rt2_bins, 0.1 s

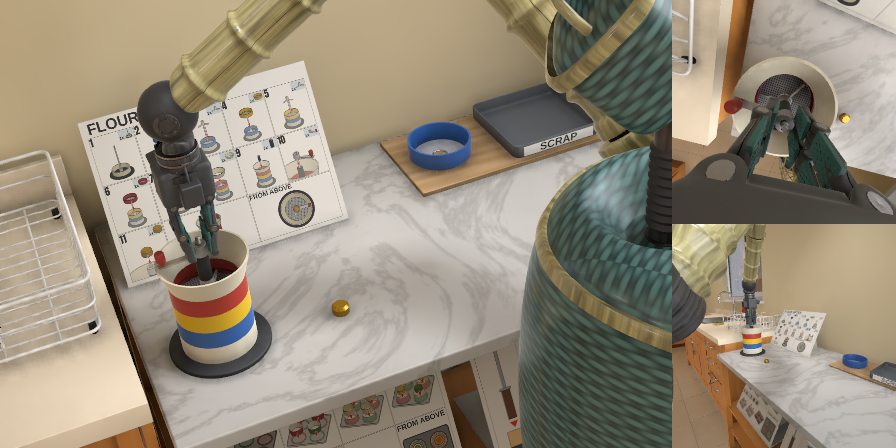R 780 -26 211, 0 0 -100, -55 -84 0, 23. Camera -258 927 1208, 51 -63 -58, -82 -56 -11

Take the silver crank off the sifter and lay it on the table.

0 128 128 128 128 128 128 221
